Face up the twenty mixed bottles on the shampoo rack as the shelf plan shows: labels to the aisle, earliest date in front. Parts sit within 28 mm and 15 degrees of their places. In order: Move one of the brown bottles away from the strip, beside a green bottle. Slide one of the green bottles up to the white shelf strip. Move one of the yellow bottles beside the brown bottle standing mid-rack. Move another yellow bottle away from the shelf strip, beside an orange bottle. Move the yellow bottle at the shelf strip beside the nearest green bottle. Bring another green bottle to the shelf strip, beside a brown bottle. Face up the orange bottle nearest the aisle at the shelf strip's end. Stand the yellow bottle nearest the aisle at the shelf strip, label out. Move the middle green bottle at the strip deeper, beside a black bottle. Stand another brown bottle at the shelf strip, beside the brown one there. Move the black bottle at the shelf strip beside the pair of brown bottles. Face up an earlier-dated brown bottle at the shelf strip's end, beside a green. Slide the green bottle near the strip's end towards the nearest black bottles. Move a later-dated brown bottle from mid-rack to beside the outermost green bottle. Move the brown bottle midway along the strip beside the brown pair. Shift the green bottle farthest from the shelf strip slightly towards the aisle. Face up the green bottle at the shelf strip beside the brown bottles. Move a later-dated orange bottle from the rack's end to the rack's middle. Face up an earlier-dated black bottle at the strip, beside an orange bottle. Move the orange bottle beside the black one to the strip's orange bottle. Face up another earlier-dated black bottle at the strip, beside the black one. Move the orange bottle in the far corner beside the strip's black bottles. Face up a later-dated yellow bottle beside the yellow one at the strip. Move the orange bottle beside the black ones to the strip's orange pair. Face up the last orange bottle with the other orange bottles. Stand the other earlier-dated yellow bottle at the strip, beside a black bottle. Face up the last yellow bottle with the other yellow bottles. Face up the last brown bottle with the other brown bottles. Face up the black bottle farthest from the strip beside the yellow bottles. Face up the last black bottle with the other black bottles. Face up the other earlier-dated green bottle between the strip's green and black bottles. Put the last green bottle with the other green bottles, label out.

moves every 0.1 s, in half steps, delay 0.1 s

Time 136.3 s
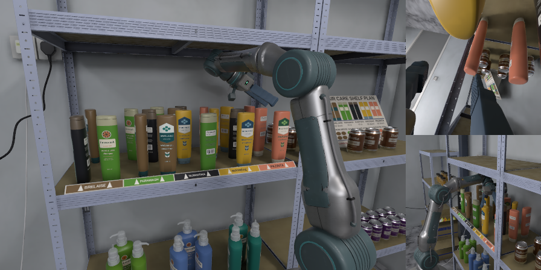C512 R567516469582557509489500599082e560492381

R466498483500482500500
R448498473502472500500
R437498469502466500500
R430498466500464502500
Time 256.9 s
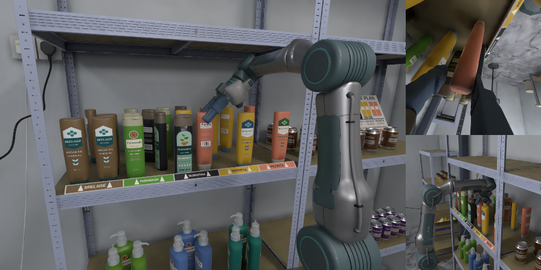C512 R503531449435573480530501404052e572488371

R501498496500500500460
R501498496500500500460
R501498498500500500460
R501496498500500500460
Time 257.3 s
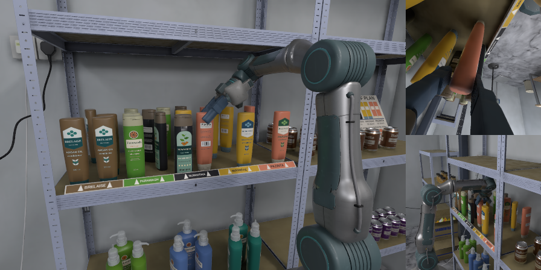C512 R504531448435573480530500404039e572488371

R501496498500500500490
R501498498500500500490
R501494498502500501490
R501482498
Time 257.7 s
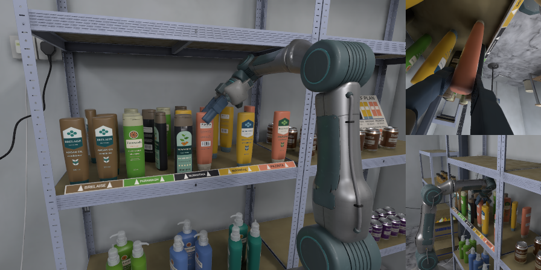C512 R503531449435573480530500404039e572488371

R501472498
R503476497
R503486497
hold
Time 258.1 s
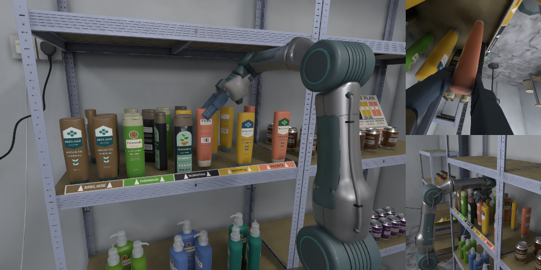C512 R504527448435574480530500404039e572488371

hold
R501496498
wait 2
R505496504498508499500
R510494509498518499500
R517494513496528499500
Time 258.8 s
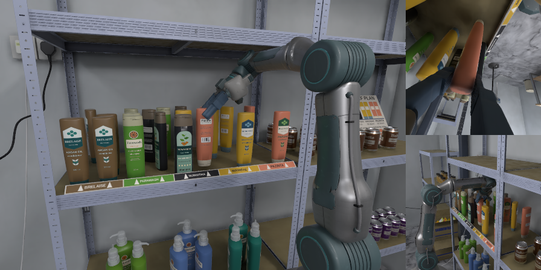C512 R504527449435574482526499403039e572488370

R519494515496532499500
R521496520498536500500
R520498522500538500500
R522496522500540500500
